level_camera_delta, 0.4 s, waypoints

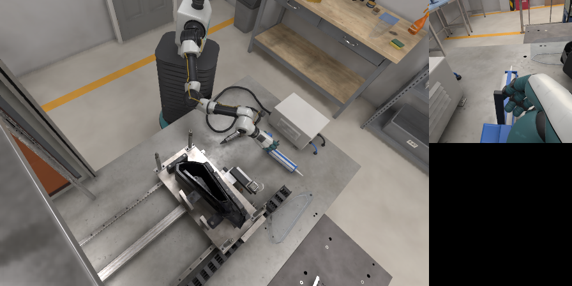R 435 1050 661, 57 69 44, 61 0 -79, 63, tips 12 9 124, 21 92 125, 3 80 124, -12 81 122, -28 83 109. Base. Camera 1182, 10 86 50, 99 -11 0

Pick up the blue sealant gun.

R499498500500500500533t504472496i500524494m501528500r500529499l501521493 B500500500
